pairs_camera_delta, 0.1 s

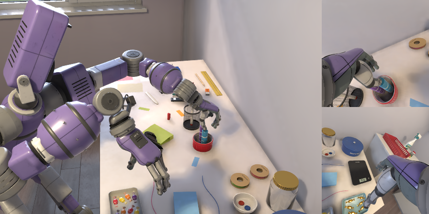R -34 178 837, 0 84 54, 81 31 -49, 96, tips 15 -12 123, 21 106 124, 4 106 125, -13 107 122. L 207 81 1358, 6 86 51, -91 26 -32, 29, tips 15 -25 124, 24 -69 125, 7 -69 125, -10 -40 66. Camera 913, 0 -84 -54

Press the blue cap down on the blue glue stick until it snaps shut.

R: position x=+1 y=+0 z=+1 rotation rx=+0.0 ry=-0.1 rz=+0.1 | L: position x=-1 y=+10 z=+10 rotation rx=+0.3 ry=-0.2 rz=+0.1 grip=+1 thumb thumb_x=-1 thumb_y=+0 thumb_z=+0 index index_x=+0 index_y=+0 index_z=+0 middle middle_x=+0 middle_y=+0 middle_z=+0 ring ring_x=+0 ring_y=+0 ring_z=+0
